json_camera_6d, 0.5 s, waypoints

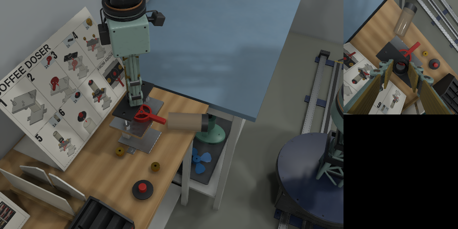R -100 -62 855, -1 65 76, 24 74 -63, 42. Camera 1629, 0 -64 -77
{"arm": {"position": [-0.100, -0.062, 0.855], "rotation": [0.970, -0.179, 0.166, 0.244, 0.738, -0.630], "gripper": 0.042}}

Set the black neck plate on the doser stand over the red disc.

{"arm": {"position": [-0.100, -0.054, 0.866], "rotation": [0.977, -0.163, 0.139, 0.214, 0.747, -0.630], "gripper": 0.032}}
